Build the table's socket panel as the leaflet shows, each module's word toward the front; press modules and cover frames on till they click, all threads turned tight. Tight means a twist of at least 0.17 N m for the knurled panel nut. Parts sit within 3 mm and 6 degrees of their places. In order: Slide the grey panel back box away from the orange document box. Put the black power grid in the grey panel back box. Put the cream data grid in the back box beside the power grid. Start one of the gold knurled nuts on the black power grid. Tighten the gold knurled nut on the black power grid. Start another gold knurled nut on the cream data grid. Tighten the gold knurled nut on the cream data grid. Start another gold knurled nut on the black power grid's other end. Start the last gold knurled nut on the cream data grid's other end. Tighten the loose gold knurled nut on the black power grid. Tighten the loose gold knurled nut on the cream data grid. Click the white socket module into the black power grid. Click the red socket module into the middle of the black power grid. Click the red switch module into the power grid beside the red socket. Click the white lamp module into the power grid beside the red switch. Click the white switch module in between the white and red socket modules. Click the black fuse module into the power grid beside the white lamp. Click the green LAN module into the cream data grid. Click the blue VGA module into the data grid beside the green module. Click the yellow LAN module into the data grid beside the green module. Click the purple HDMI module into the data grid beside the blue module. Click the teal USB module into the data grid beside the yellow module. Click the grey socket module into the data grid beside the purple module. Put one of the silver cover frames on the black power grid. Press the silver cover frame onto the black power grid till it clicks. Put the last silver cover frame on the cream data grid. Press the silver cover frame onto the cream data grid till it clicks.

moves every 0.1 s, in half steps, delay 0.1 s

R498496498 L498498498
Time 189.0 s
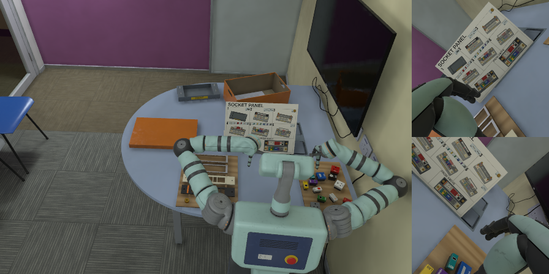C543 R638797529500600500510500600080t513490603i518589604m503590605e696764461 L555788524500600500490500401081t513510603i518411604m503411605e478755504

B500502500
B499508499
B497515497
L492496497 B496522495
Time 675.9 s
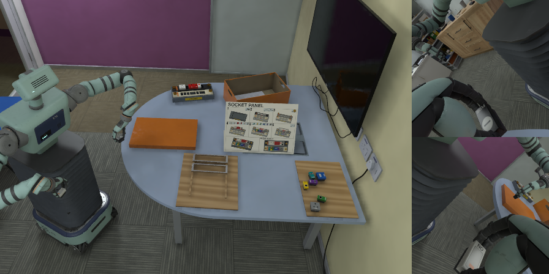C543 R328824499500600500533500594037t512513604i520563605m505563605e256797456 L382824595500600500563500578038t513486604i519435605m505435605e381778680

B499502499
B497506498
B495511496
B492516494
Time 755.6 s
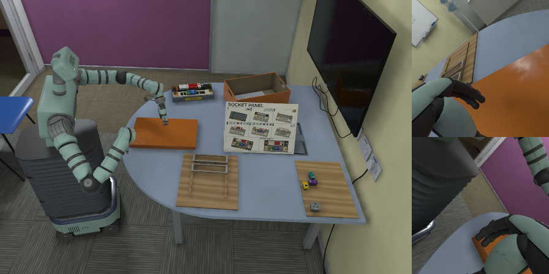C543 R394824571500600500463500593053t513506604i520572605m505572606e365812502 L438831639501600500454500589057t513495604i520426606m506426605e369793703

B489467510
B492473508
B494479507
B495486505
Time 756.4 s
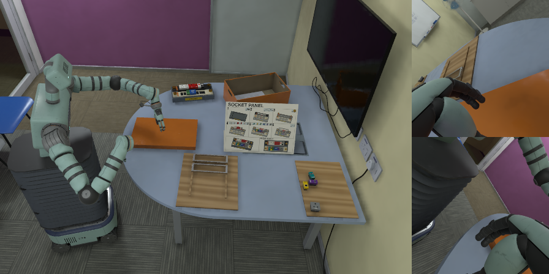C543 R393824558501600500460500591053t513506604i520572605m505572606e368812484 L435831627501600500451501587057t513495604i520426606m506426605e363793686

B502482505
B503476507
B504470509
B504464511
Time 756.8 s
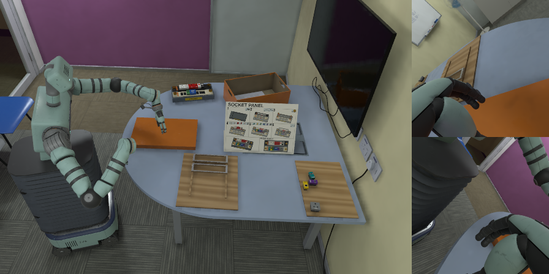C543 R397824550501600500458500591053t513506604i520572605m505572606e374812476 L438831620501600500449501586057t513495604i520426606m506426605e364793678

B505458512
B506453513
B506449515
B507444516
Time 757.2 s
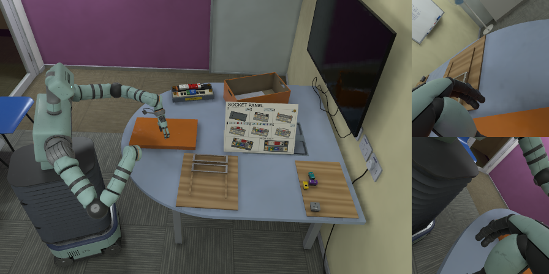C543 R406824536500600500454500589053t513506604i520572605m505572606e386812461 L444831608501600500446500584057t513495604i520426606m506426605e368793662

B508440517
B508437519
B509434520
B509431520
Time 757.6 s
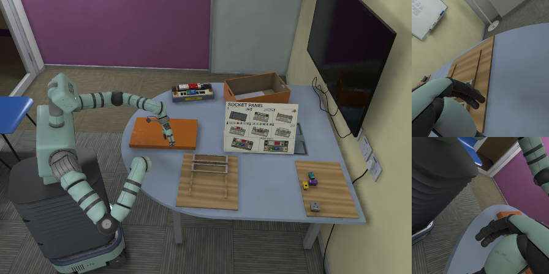C543 R419824517500600500449500586053t513506604i520572605m505572606e403812441 L452831591501600500441500581057t513495604i520426606m506426605e374793640

B509430520
B509429520
B509429521
B510429521
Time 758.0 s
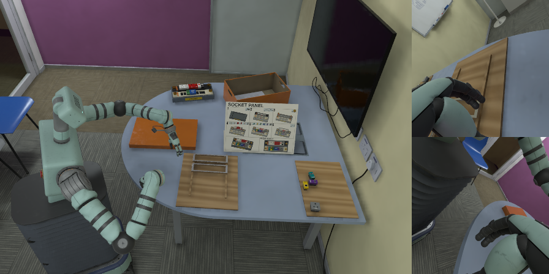C543 R434824498500600500445500583053t513506604i520572605m505572606e419812425 L462831574501600501437500577057t513495604i520426606m506426605e380793622

B510429520
B509430520
B509432520
B508435519
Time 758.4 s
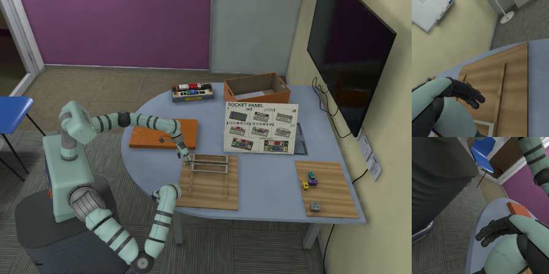C543 R453824476500600500439500579053t513506604i520572605m505572606e446812399 L477831554501600501431500573057t513495604i520426606m506426605e392793594

B508438518
B508441517
B507445516
B506449515
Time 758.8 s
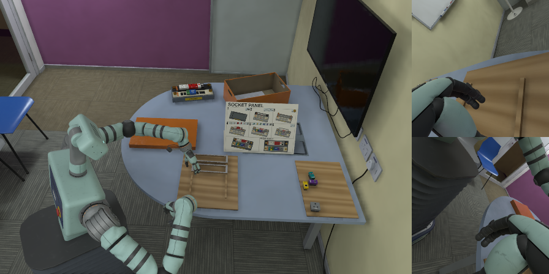C543 R467824463500600500435500576053t513506604i520572605m505572606e461812387 L487831541501600501428500569057t513495604i520426606m506426605e399793579

B506454514
B505459512
B504465510
L496496502 B504471508
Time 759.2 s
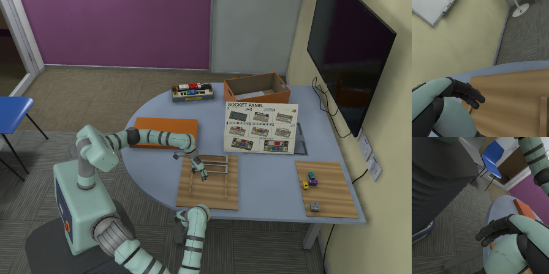C543 R479824451500600500432500573053t513506604i520572605m505572606e477812375 L495831530501600501425500566057t513495604i520426606m506426605e407793564

B503477507
B502483505
B501490503
hold
